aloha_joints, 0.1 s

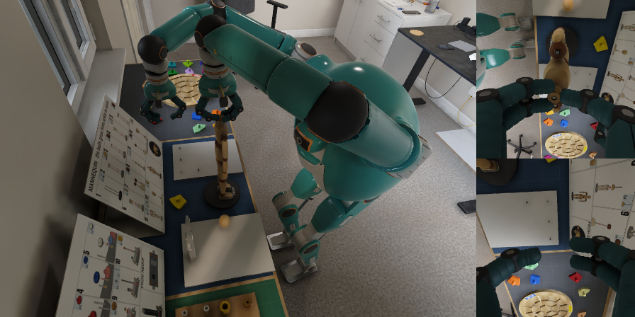R joints 129 64 -93 84 110 -90 56, 559 -206 252, 0 -4 -100, 99 -17 1, 30, tips 0 -24 130, 12 22 131, -12 23 131. L joints 148 40 -91 84 132 -90 -118, 428 -37 350, -8 -4 -100, 98 -17 -7, 5, tips 0 13 129, 12 -9 130, -12 -9 130. Torso joints 412. Base. Camera 606 513 822, -27 -62 -73, -93 35 4
[2.580, 0.702, -1.592, 1.458, 2.311, -1.565, -2.054, 0.04, 0.000, 0.013, 0.129, 0.012, -0.009, 0.130, -0.012, -0.009, 0.130, 2.245, 1.113, -1.620, 1.474, 1.925, -1.578, 0.973, 0.24, 0.000, -0.024, 0.130, 0.012, 0.022, 0.131, -0.012, 0.023, 0.131, 0.412, 0.000, 0.000, 0.000]

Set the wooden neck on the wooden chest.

[2.565, 0.705, -1.592, 1.482, 2.298, -1.545, -2.044, 0.00, 0.000, 0.011, 0.128, 0.012, -0.007, 0.130, -0.012, -0.006, 0.128, 2.246, 1.114, -1.620, 1.476, 1.925, -1.578, 0.974, 0.24, 0.000, -0.024, 0.130, 0.012, 0.023, 0.131, -0.012, 0.023, 0.131, 0.412, 0.000, 0.000, 0.000]
